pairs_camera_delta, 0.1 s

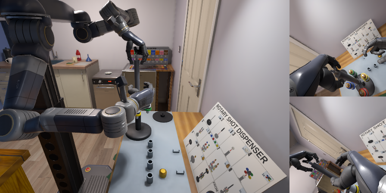R -25 -42 596, -25 -42 87, 97 -9 23, 44, tips 15 17 124, 24 77 126, 6 76 125, -10 40 66, -21 39 59. L -38 -169 695, 0 91 41, -100 -1 2, 34, tips 15 -22 124, 24 -71 125, 6 -71 125, -10 -40 66, -21 -39 59. Base. Camera 565, 0 -91 -42

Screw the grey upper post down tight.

R: position x=-1 y=+0 z=-1 rotation rx=+0.0 ry=+0.1 rz=+0.0 grip=+1 thumb thumb_x=+0 thumb_y=-1 thumb_z=+0 index index_x=+0 index_y=+0 index_z=+0 middle middle_x=+0 middle_y=+0 middle_z=+0 ring ring_x=+0 ring_y=+0 ring_z=+0 little little_x=+0 little_y=+0 little_z=+0 | L: position x=+0 y=+0 z=+0 rotation rx=+0.6 ry=-25.1 rz=-10.8 thumb thumb_x=+0 thumb_y=+0 thumb_z=+0 middle middle_x=+0 middle_y=+0 middle_z=+0 ring ring_x=+0 ring_y=+0 ring_z=+0 little little_x=+0 little_y=+0 little_z=+0 | base forward=+0 left=+0 turn_left=+0.0
